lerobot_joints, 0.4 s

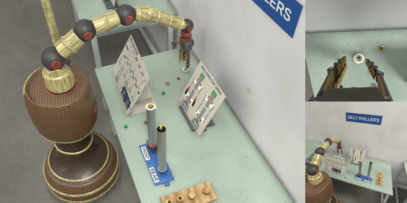R joints -34 59 14 49 0 57 6, 694 446 71, 1 0 -100, 48 -88 0, 66. Torso joints 167. Base. Camera 805 -1279 1539, -13 67 -73, 99 16 -3
{"j1.pos": -33.9, "j2.pos": 59.1, "j3.pos": 14.0, "j4.pos": 48.8, "j5.pos": -0.3, "j6.pos": 57.4, "j7.pos": 5.6, "grip.pos": 50, "t1.pos": 166.8, "forward.pos": 0.0, "left.pos": 0.0, "turn_left.pos": 0.0}

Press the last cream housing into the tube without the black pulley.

{"j1.pos": -33.4, "j2.pos": 59.7, "j3.pos": 14.2, "j4.pos": 48.6, "j5.pos": -0.3, "j6.pos": 56.8, "j7.pos": 5.0, "grip.pos": 50, "t1.pos": 166.7, "forward.pos": 0.0, "left.pos": 0.0, "turn_left.pos": 0.0}
